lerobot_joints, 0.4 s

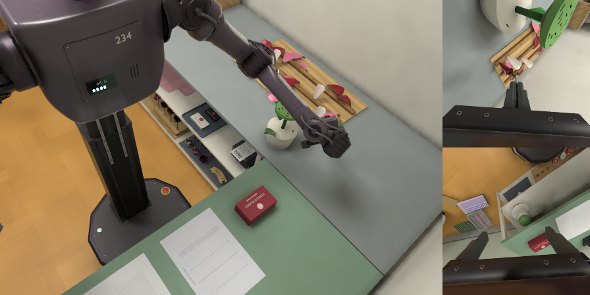R joints -42 102 -82 118 60 -10 105, 69 -450 930, 42 0 -91, 42 89 19, 110. L joints 13 45 -19 63 12 -104 44, 365 635 948, -52 65 -55, -62 15 77, 1. Torso joints 885. Base. Camera 689 -178 1822, -43 41 -81, 61 79 8
{"right_j1.pos": -41.7, "right_j2.pos": 102.3, "right_j3.pos": -81.7, "right_j4.pos": 118.5, "right_j5.pos": 60.0, "right_j6.pos": -10.0, "right_j7.pos": 104.5, "right_grip.pos": 100, "left_j1.pos": 13.1, "left_j2.pos": 45.2, "left_j3.pos": -19.1, "left_j4.pos": 63.2, "left_j5.pos": 12.2, "left_j6.pos": -104.1, "left_j7.pos": 44.4, "left_grip.pos": 1, "t1.pos": 885.0, "forward.pos": 0.0, "left.pos": 0.0, "turn_left.pos": 0.0}

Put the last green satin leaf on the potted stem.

{"right_j1.pos": -41.7, "right_j2.pos": 102.4, "right_j3.pos": -81.7, "right_j4.pos": 118.5, "right_j5.pos": 59.9, "right_j6.pos": -10.0, "right_j7.pos": 104.6, "right_grip.pos": 100, "left_j1.pos": 15.5, "left_j2.pos": 37.1, "left_j3.pos": -14.8, "left_j4.pos": 48.0, "left_j5.pos": 20.1, "left_j6.pos": -109.4, "left_j7.pos": 54.1, "left_grip.pos": 0, "t1.pos": 885.0, "forward.pos": 0.0, "left.pos": 0.0, "turn_left.pos": 0.0}
